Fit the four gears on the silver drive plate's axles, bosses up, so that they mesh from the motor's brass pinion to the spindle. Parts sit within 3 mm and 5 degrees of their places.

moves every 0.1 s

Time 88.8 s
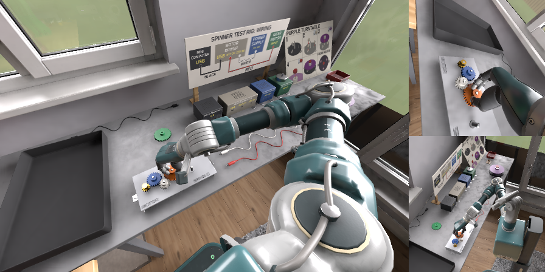C550 R478624316500600500403500525018t514531624i524561626m506567625r490543556l478542551e581565331

R500491499t500494500i500508500m500506500r500500503l500499503
R499484500t501495500i499507500m500504500r500499504
R496479509501501500500t501496500m500501500r500498507l501498506
R490478522500503500500m500498500l500499503
R485486535500506500500r499500504
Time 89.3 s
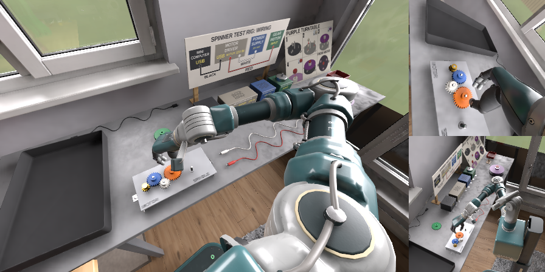C550 R475615322500600500404500528029t515525624i524569626m506570625r490541563l478540556e580563332

R482496543500508500500r500500502l500500502
R481505547500510500500r500500502e483497509
R480508548500510500500
R480508548501511500500r500500502l500500502
R481508548501511500500r500499501
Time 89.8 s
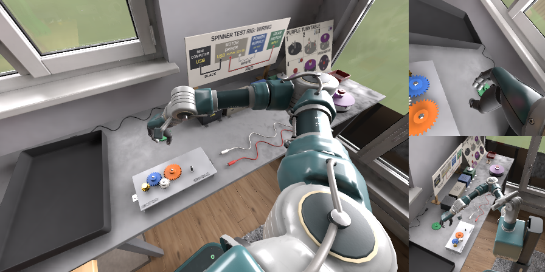C550 R466617346501600499410501544029t515525624i524569626m506569625r490541566l478539558e572562337

R481508548501511501500
R481508548501510501500l501500501
R482511544501508500500
R484516539501506500500
R488519529
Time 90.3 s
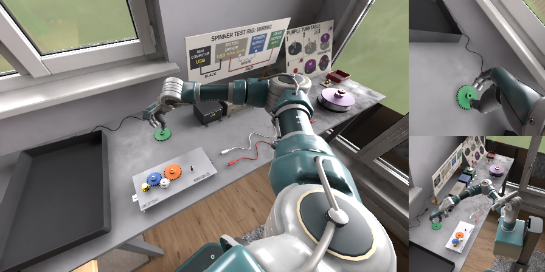C550 R457623368500600499417501556029t515525624i524569626m506569625r490540566l479539560e560565340

R494518516
R498514504
hold
R499502499
R499500499
